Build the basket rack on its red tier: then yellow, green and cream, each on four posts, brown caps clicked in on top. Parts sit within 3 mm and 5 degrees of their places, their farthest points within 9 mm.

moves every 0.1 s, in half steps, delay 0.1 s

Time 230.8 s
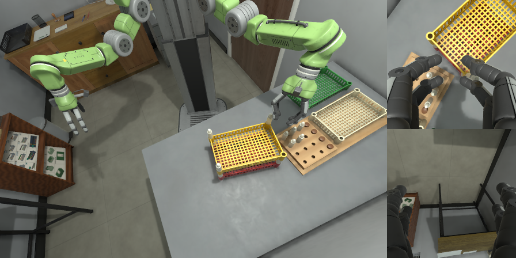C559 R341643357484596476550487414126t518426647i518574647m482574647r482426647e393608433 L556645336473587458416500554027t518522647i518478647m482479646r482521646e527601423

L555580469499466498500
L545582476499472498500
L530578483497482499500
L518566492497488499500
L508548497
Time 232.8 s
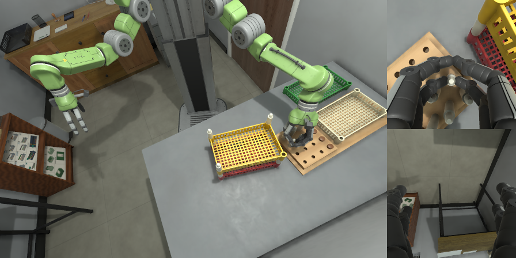C559 R341643357484596476550487414126t518426647i518574647m482574647r482426647e393608433 L570678327486587452404500528000t518507644i518496643m482488646r482512646e532610418

L499478503t500498499i500503499m500510496r500490496
L498458501t500504501i500496502m500502499r500497499
L494436496i500496502
L487422487m500503499r500497499
L473410476t500495498i500506497m500512495r500489495
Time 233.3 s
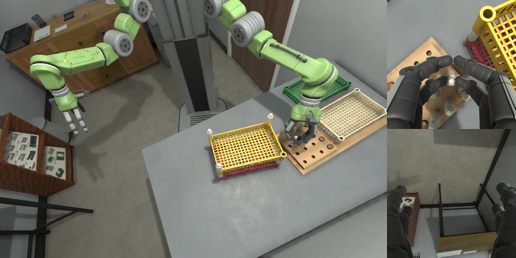C559 R341643357483596476550487414126t518426647i518574647m482574647r482426647e393608433 L570671327487587452404500527000t518510645i518494644m482487646r482512646e531608418

L459406461t500488494i500516491m500521490r500479490
L450408452t500483492i500523487m500528485r500472485
L446416447t500489494i500516491m500524488r500477488
L449430450t500496498i500506497m500514494r500486494
L456448458t500504501i500496502m500504499r500496499
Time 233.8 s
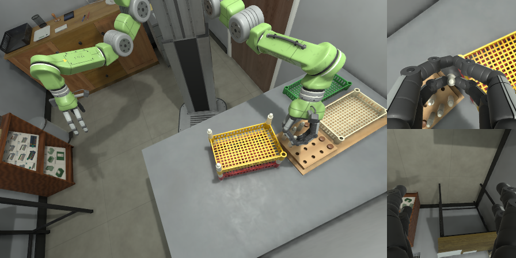C559 R341643357483596476550487414126t518426647i518574647m482574647r482426647e393608433 L558646315487587452404501527000t518507643i518496643m482488645r482511645e529600413

L468474469t500504501i500495502m500503499r500498499
L479494482m500503499r500497499
L490506495t500495498i500507496m500513494r500487494
L497500499t500485493i500520488m500525487r500475487
Lt500478488i500529480m500535478r500465478
